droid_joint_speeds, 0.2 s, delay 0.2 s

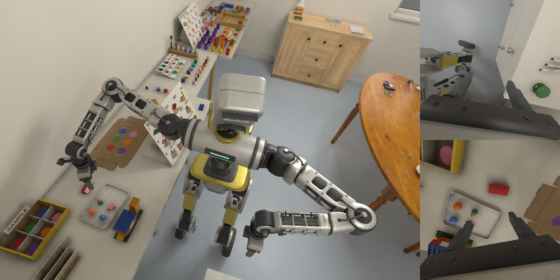R joints 61 109 -87 106 -87 64 51, 237 -543 908, 0 1 -100, -81 -58 -1, 79. L joints 96 64 -110 141 81 -79 -9, 279 210 947, 0 0 -100, 100 7 0, 74. Torso joints 451. Base. Camera 668 72 1892, -66 -14 -74, -31 95 10

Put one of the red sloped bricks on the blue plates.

[-0.16, -0.33, -0.31, -0.52, 0.18, -0.43, 0.28, 0.28, 0.00, 0.01, 0.00, 0.00, 0.00, 0.00, 0.00, 0.32, 0.000, 0.000, 0.000, 0.00]
